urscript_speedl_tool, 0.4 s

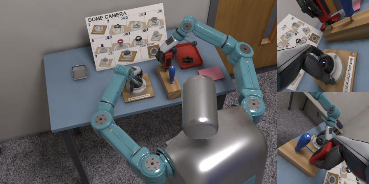R 95 1322 1160, 0 100 0, -96 0 -29, 36, tips 16 22 124, 23 73 125, 6 73 125. L -66 1432 1103, -1 100 0, -39 0 -92, 90, tips 15 6 124, 24 -99 125, 7 -99 125. Base. Camera 1487, -3 81 59, 100 4 0

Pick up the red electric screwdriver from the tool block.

speedl(in_tool([0.001, -0.001, -0.108, 0.00, 0.00, 0.00]), a=5) # right
rq_move(198) # right
set_thumb([0.000, 0.000, 0.000]) # right
set_index([0.000, 0.000, 0.000]) # right
set_middle([0.000, 0.000, 0.000]) # right
speedl(in_tool([-0.001, 0.002, -0.106, 0.07, 0.01, 0.01]), a=5) # left
rq_move(16) # left
set_thumb([0.000, 0.000, 0.000]) # left
set_index([0.000, 0.000, 0.000]) # left
set_middle([0.000, 0.000, 0.000]) # left
set_base([0.000, 0.000, 0.000])
